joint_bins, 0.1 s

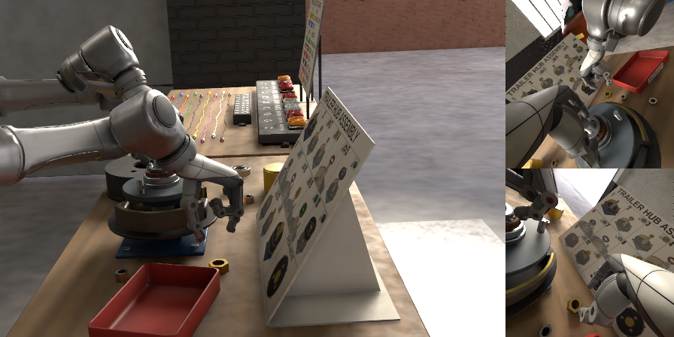R joints 85 60 -80 109 70 -52 45, 703 -136 79, 1 0 -100, 86 52 0, 25, tips 14 22 134, 16 79 135, 7 47 80, -11 44 71. L joints 77 42 -53 123 62 -89 61, 592 5 149, -1 0 -100, -87 50 1, 28, tips 15 -20 122, 16 -81 123, 7 -47 80, -11 -44 71. Torso joints 544. Base. Camera 789 -1104 487, -2 95 -30, 100 1 -4

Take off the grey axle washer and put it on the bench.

128 128 128 128 128 128 128 61 128 128 128 128 128 128 128 128 128 128 128 128 128 128 128 128 128 127 129 40 129 125 128 128 131 128 128 128 128 128 128 128 128 128 128 128
